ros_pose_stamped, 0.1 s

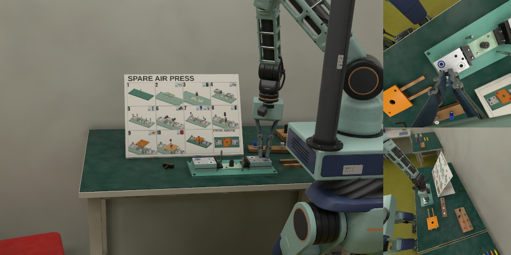R 326 151 56, 1 0 -100, 25 97 0, 8. Base. Camera -1107 630 649, 93 -15 -33, -15 -99 3
pose: {position: {x: 0.3257, y: 0.1507, z: 0.0560}, orientation: {x: 0.127, y: 0.992, z: -0.001, w: 0.005}}
gripper: {position: 0.0076}
base: {forward: 0.0000, left: 0.0000, turn_left: 0.000}

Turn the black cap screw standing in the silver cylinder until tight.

pose: {position: {x: 0.3205, y: 0.1586, z: 0.0560}, orientation: {x: 0.137, y: 0.991, z: 0.005, w: -0.003}}
gripper: {position: 0.0000}
